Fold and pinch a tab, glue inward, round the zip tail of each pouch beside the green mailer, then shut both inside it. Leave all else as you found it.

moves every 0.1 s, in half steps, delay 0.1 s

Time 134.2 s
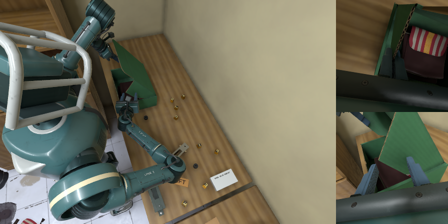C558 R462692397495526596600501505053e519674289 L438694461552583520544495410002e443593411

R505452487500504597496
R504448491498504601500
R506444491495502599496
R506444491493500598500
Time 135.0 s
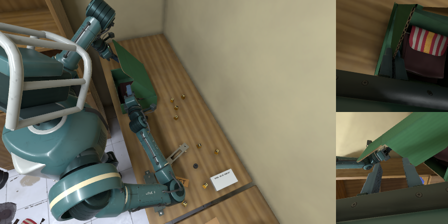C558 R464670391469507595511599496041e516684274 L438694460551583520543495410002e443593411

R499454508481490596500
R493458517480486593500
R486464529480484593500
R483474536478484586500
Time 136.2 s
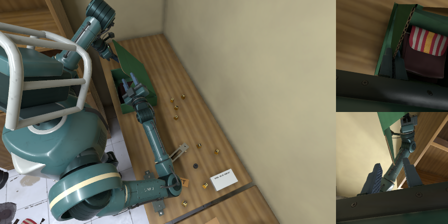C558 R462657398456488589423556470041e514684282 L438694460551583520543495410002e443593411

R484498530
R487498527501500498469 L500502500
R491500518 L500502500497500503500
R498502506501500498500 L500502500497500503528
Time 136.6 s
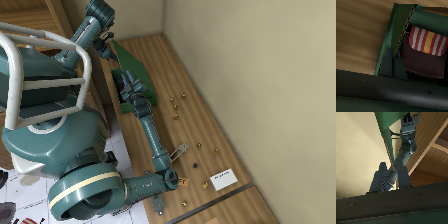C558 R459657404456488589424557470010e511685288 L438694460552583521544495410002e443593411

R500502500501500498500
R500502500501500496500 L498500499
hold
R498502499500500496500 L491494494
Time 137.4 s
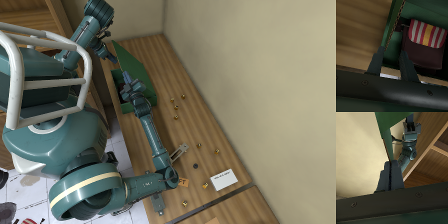C558 R457657404455488589427563472002e511684288 L429686453546587516540496409030e444586403

R489514496506500479500 L474412419482536545500
R493510497503500486500 L474404446480536546500e538490405
R491514496506500481500 L472394489476538544500e520498450
R483522493510500470500 L471384523473538541500e504502495
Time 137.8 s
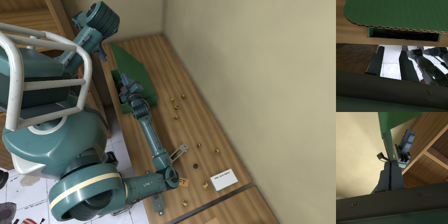C558 R455659403454489588435572475002e512684288 L424670439522598499520494402030e452583386

R481526493512500464500 L475384540471538540500e493504527
R481528493513500462500 L482390545470536537500e487506542
R483528493513500462500 L498418536470530531500
R483530493513500462500 L516452526473518524500
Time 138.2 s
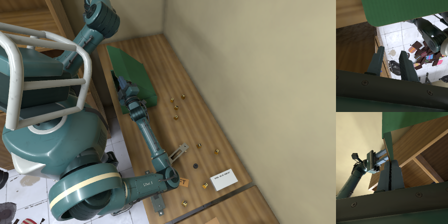C558 R450665401452492587457589484002e512684288 L419643446487596475495474404030e451585391

R483530495513500462500 L542498513484492507500
R483532495513500462500 L566536501499466491500
R485534494514500460500 L584566489506454485500e525522493
R485534494514500460500 L598586481505452483500e530528484
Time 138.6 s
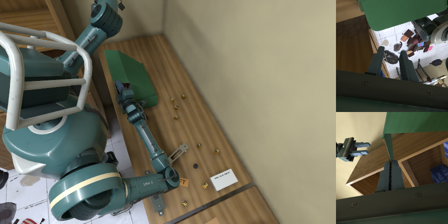C558 R447670400450496587479597492002e512684287 L427643448486593466502466406030e453589395

R487534495514500460500 L601598478500450483500e534536486
R487536495514500460500 L601598478499450482500e533540487
R489536496514500460500 L601596478496452483500e530538489
R491536496514500460500 L599594479491452484500e525538493
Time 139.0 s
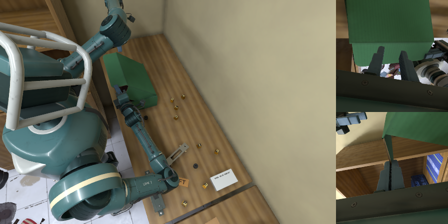C558 R444678398450501587507600503002e511685287 L449663444510593466532464412030e460596391

R493536497514500460500 L601598478490452483500e523540496
R494534498513500462500 L594590482490456483500
R496522499508500475500 L559556487492472488500
R498508499
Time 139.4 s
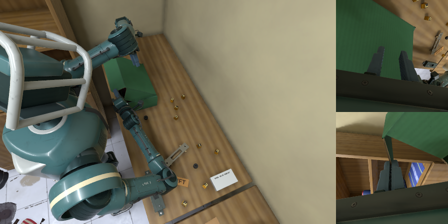C558 R442686398452505587536592515002e510687286 L471685438534588466556452432030e465606390

L502500501
hold
L497502501
R502502501 L483514495500498500500
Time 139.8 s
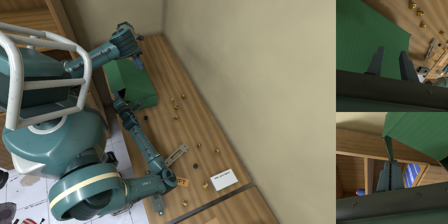C558 R442686398452505587537592515002e510687286 L472686438536587466557451434030e465606391

R502504501501500496500 L467528491500496500500
R502508501503500493500 L471530493
R504510501503500486500 L481524494
R507516503509500473500 L487518495
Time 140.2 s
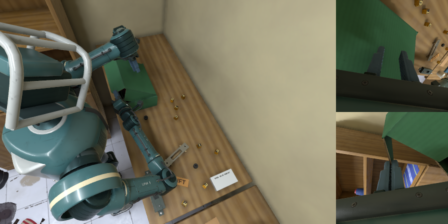C558 R442687398452505587540590516002e510687286 L467691437536587467558451435030e465607392

R509522504513500462500 L491514496
R509530504517500451500 L493512497
R511534504522500446500 L491514496
R511534504523500442500 L489514496
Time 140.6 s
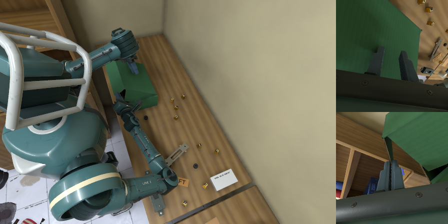C558 R444693398453509588564573526002e511686286 L465693436537587467557451434029e466609393

R513534505522502440500 L489514496
R513532505520502444500 L491516496
R513528505519500452500e493510497 L491514496
R511522504516500461500e493508497 L491514496
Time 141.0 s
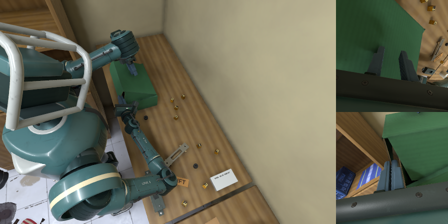C558 R447701399459512590588532536002e509688286 L463696435537587467557451434029e466610393

R509518504511500468500e494506498 L493514497
R504518501507502477500e493508497 L491514496
R500520500504502484500 L491514496
R498518499505502487500 L491514496
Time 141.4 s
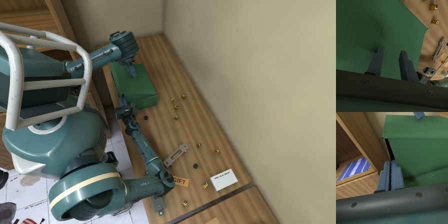C558 R448705400461513591592516537002e508689285 L462698435537587467557451434029e466611394

R498518499504502489500 L491514496
R497516501 L493514497
R497512501 L493512497
R498508499
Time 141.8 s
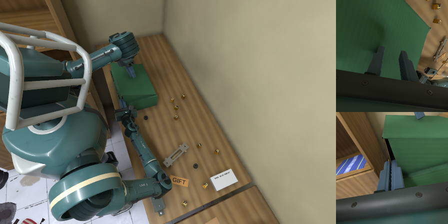C558 R447708399462513591592510537002e505692284 L461700435537587467557451434029e466612395

hold
hold
hold
R502500501498500499510
R500500500498500499508
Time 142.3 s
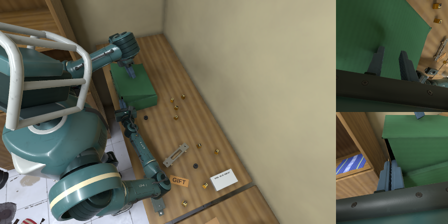C558 R447709399462513591592510537002e504693283 L461700435537587467557451434029e466612395

hold
R501500503
R499500502
R497500501 L501502498
R496500499
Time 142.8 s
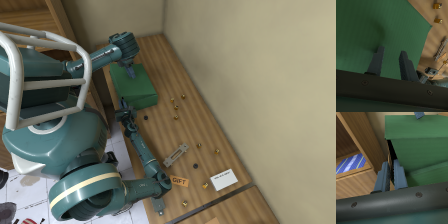C558 R447709399462514591592509537009e505693284 L461700435537587467558451434030e466612395

R497500497
R501498487 L499504497
R505494476 L497506497
R514490460 L495512496
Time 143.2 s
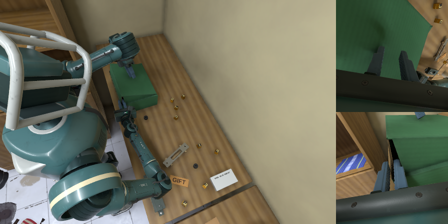C558 R446709398462514591592509537010e505693283 L461700435536587467558451434029e466612395

R522486444 L494516498
R527482433500500500520 L494520498
R528480429 L493524497
R526484435 L493528497
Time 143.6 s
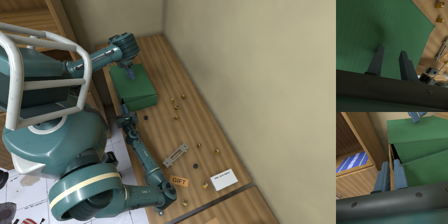C558 R451706387462514591592509537013e511690272 L460703434537587467558451434030e466614396

R522486446 L493530497
R514490465 L494528498
R505496487 L494524498
L496518499
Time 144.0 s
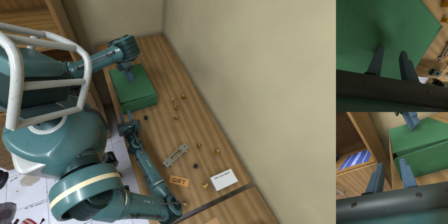C558 R456703375462514591592509537030e515686260 L459708434536587467558451435030e466617397

L498514499
R500500500 L498504499500500500520
L498488499
L498462499
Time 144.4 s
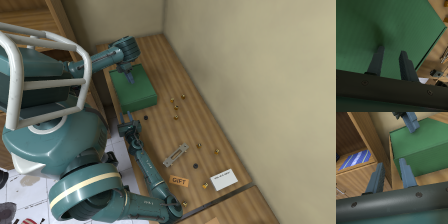C558 R456703375462514591592509537030e514686260 L458711433537587467557451434031e466619398

L502434501
L502418501
L500416500
L500430500
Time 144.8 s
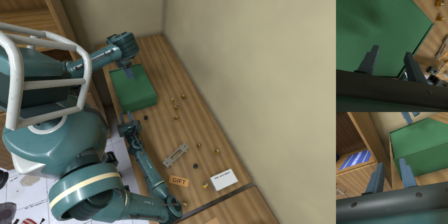C558 R456703375462514591592509537030e514686260 L458696433537587467558451434049e465608393

L500450500e491466484
L500470500
L500486500
L500498500499500502500
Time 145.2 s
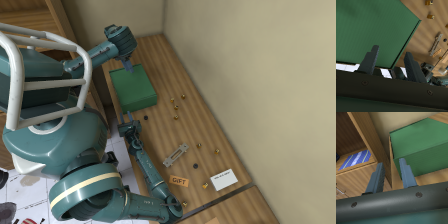C558 R456703375462514591592509537030e515686260 L458687433537587467558451434049e464604391

hold
hold
hold
hold
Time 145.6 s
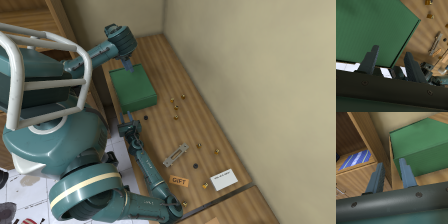C558 R456703375462514591592509537030e515686260 L458686433536587467558451435049e464604391

hold
hold
hold
hold
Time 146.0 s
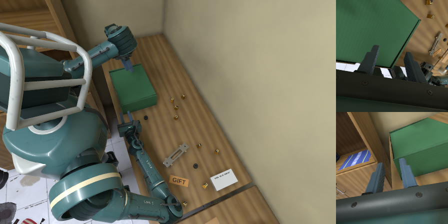C558 R456703375462514591592509537030e515686260 L458686433536587467558451435049e464604391

hold
hold
hold
hold
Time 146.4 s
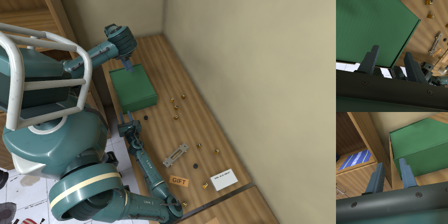C558 R456703375462514591592509537030e515686260 L458686433536587467558451435049e464604391

done
